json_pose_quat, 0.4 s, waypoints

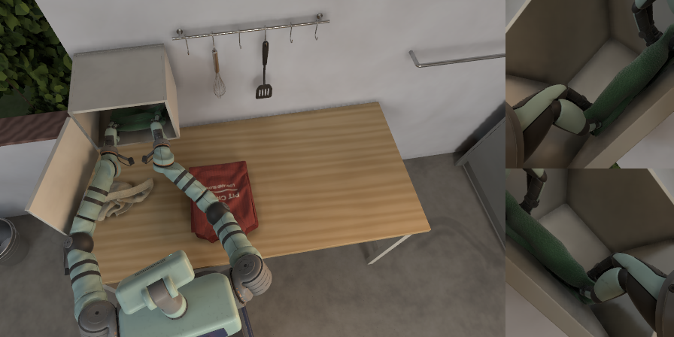R 764 -46 1151, 82 -8 -57, 56 -5 82, 6, tips 12 32 104, 17 50 106, 2 50 105. L 787 113 1149, 81 -16 -57, -56 11 -82, 7, tips 13 -28 104, 18 -46 106, 8 -48 106. Base. Camera -145 -171 2335, 44 -14 -89, -30 -96 0
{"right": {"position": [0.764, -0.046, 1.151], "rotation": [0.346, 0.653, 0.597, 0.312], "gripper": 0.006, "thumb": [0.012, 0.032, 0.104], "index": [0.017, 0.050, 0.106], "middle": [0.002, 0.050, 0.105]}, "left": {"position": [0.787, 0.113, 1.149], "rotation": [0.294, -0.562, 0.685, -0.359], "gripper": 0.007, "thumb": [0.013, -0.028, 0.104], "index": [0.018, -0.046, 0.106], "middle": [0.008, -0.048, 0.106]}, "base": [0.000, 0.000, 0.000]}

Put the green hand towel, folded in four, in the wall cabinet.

{"right": {"position": [0.764, -0.046, 1.147], "rotation": [0.342, 0.656, 0.599, 0.308], "gripper": 0.000, "thumb": [0.018, 0.064, 0.085], "index": [0.016, 0.025, 0.093], "middle": [0.004, 0.038, 0.099]}, "left": {"position": [0.787, 0.113, 1.146], "rotation": [0.291, -0.563, 0.687, -0.357], "gripper": 0.000, "thumb": [0.018, -0.064, 0.084], "index": [0.015, -0.021, 0.092], "middle": [0.004, -0.033, 0.098]}}
